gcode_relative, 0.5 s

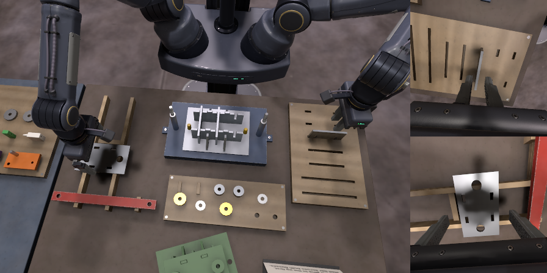R 517 -334 69, 0 0 -100, 100 0 0, 108. L 385 333 105, 0 -1 -100, -100 -8 0, 22. Base. Camera 765 11 801, -40 -5 -91, -10 100 -2

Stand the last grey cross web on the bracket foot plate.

T2 G91 G1 X-0.1 Y2.8 Z-18.4 A-0.1 B0.1 C-3.7 S21.7
